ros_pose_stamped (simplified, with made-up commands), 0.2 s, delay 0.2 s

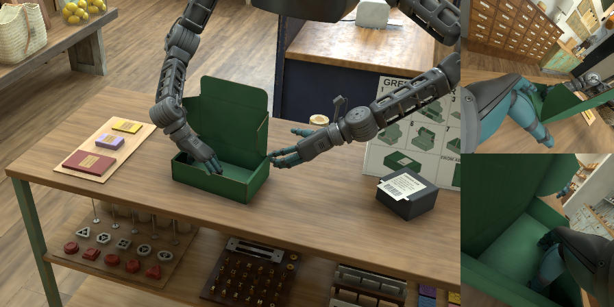R 490 -51 855, -2 2 -100, -7 100 2, 95, tips 13 -9 124, 21 101 125, 3 100 124, -12 102 122. L 391 160 986, -17 -90 -40, -97 7 24, 96, tips 15 12 123, 21 -106 124, 4 -106 125, -13 -107 122. Base. Camera 1488 665 1776, -70 -44 -57, -53 85 1
right_pose: {position: {x: 0.4904, y: -0.0506, z: 0.8548}, orientation: {x: 0.036, y: -0.999, z: -0.012, w: 0.008}}
right_gripper: {position: 0.0950}
right_thumb: {thumb_x: 0.0127, thumb_y: -0.0094, thumb_z: 0.1236}
right_index: {index_x: 0.0211, index_y: 0.1008, index_z: 0.1252}
right_middle: {middle_x: 0.0028, middle_y: 0.1003, middle_z: 0.1239}
right_ring: {ring_x: -0.0122, ring_y: 0.1018, ring_z: 0.1219}
left_pose: {position: {x: 0.3912, y: 0.1595, z: 0.9856}, orientation: {x: 0.616, y: -0.568, z: 0.289, w: 0.463}}
left_gripper: {position: 0.0960}
left_thumb: {thumb_x: 0.0154, thumb_y: 0.0121, thumb_z: 0.1230}
left_index: {index_x: 0.0213, index_y: -0.1056, index_z: 0.1242}
left_middle: {middle_x: 0.0043, middle_y: -0.1064, middle_z: 0.1252}
left_ring: {ring_x: -0.0125, ring_y: -0.1068, ring_z: 0.1216}
base: {forward: 0.0000, left: 0.0000, turn_left: 0.000}

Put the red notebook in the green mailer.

right_pose: {position: {x: 0.4797, y: -0.0514, z: 0.8794}, orientation: {x: 0.039, y: -0.999, z: -0.011, w: 0.017}}
right_gripper: {position: 0.0960}
right_thumb: {thumb_x: 0.0150, thumb_y: -0.0114, thumb_z: 0.1232}
right_index: {index_x: 0.0211, index_y: 0.1048, index_z: 0.1242}
right_middle: {middle_x: 0.0044, middle_y: 0.1052, middle_z: 0.1252}
right_ring: {ring_x: -0.0122, ring_y: 0.1058, ring_z: 0.1219}
left_pose: {position: {x: 0.4031, y: 0.1657, z: 0.9824}, orientation: {x: 0.578, y: -0.630, z: 0.285, w: 0.434}}
left_thumb: {thumb_x: 0.0153, thumb_y: 0.0130, thumb_z: 0.1228}
left_index: {index_x: 0.0214, index_y: -0.1064, index_z: 0.1242}
left_middle: {middle_x: 0.0043, middle_y: -0.1071, middle_z: 0.1248}
left_ring: {ring_x: -0.0125, ring_y: -0.1070, ring_z: 0.1216}
